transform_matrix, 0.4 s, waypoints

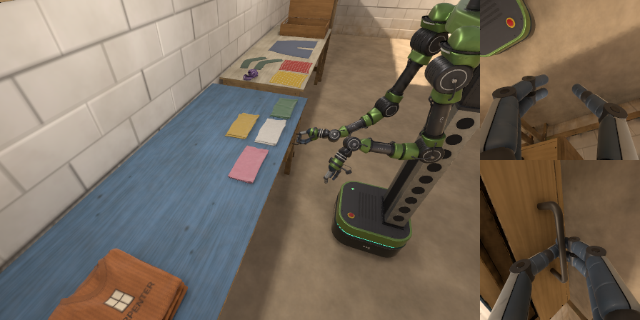R 620 -27 695, 77 -1 -64, -64 1 -77, 0, tips 0 -3 143, 12 2 146, -12 3 145. L 381 320 731, 9 0 -100, 50 86 4, 36, tips 0 28 146, 12 -26 147, -12 -26 146. Base. Camera 478 1375 1725, 29 -69 -67, -93 -37 -2
right matrix: -0.010 -0.641 0.767 0.620 -1.000 0.008 -0.006 -0.027 -0.003 -0.767 -0.641 0.695; gripper: 0.000; thumb: 0.000 -0.003 0.143; index: 0.012 0.002 0.146; middle: -0.012 0.003 0.145
left matrix: -0.860 0.502 0.086 0.381 0.504 0.864 -0.003 0.320 -0.076 0.041 -0.996 0.731; gripper: 0.036; thumb: 0.000 0.028 0.146; index: 0.012 -0.026 0.147; middle: -0.012 -0.026 0.146
base: 0.000 0.000 0.000

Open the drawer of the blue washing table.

right matrix: -0.010 -0.640 0.768 0.578 -1.000 0.008 -0.006 -0.027 -0.002 -0.768 -0.640 0.696; thumb: 0.000 0.015 0.133; index: 0.012 -0.014 0.137; middle: -0.012 -0.010 0.138
left matrix: -0.860 0.502 0.087 0.381 0.504 0.864 -0.003 0.320 -0.077 0.042 -0.996 0.732; gripper: 0.037; thumb: 0.000 0.027 0.146; index: 0.012 -0.027 0.146
